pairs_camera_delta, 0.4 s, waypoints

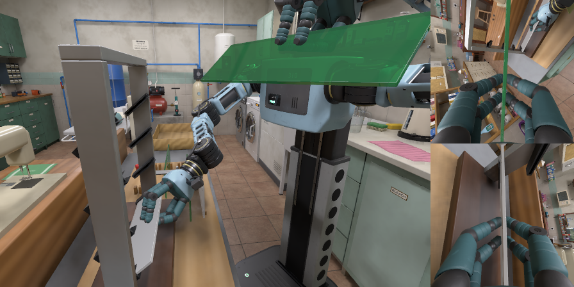R -149 172 521, -58 66 -48, -59 -75 -32, 0, tips 19 -5 130, 19 8 131, -19 7 131, -19 -6 130. L 111 -147 325, -70 70 -12, 50 61 61, 0, tips 18 11 129, 19 -3 129, -19 -4 129, -19 9 130. Base. Camera 431, 0 -95 -31

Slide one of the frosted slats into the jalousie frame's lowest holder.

R: position x=-3 y=+2 z=+0 rotation rx=+0.0 ry=-0.1 rz=+0.1 thumb thumb_x=+0 thumb_y=+8 thumb_z=-4 index index_x=+0 index_y=-15 index_z=-8 middle middle_x=+0 middle_y=-15 middle_z=-8 ring ring_x=+0 ring_y=+14 ring_z=-8 | L: position x=+1 y=-1 z=+0 rotation rx=-0.1 ry=+0.0 rz=+0.1 grip=+1 thumb thumb_x=+0 thumb_y=-26 thumb_z=-15 index index_x=+0 index_y=+39 index_z=-38 middle middle_x=+0 middle_y=+41 middle_z=-43 ring ring_x=+0 ring_y=-44 ring_z=-42
